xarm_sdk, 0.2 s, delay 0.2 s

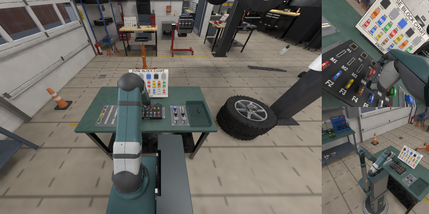R 68 -593 79, 0 0 -100, -1 -100 0, 14, tips 17 26 107, 18 66 108, 7 45 63. Base. Head -90 47. Camera -60 93 817, 0 -69 -73, -100 0 0
arm.set_servo_cartesian([68.2, -593.2, 79.4, 179.9, -0.1, -0.7])
arm.set_gripper_position(125)
arm.move_thumb(17.4, 26.1, 107.0)
arm.move_index(17.8, 65.6, 108.2)
arm.move_middle(6.6, 44.8, 63.2)
base.move(0.0, 0.0, 0.0)
head.move(-90.0, 46.6)

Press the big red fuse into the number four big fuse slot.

arm.set_servo_cartesian([67.4, -592.2, 71.7, 180.0, -0.1, -0.7])
arm.set_gripper_position(0)
arm.move_thumb(19.6, 54.7, 90.5)
arm.move_index(23.3, 38.2, 89.2)
arm.move_middle(6.6, 44.8, 64.0)
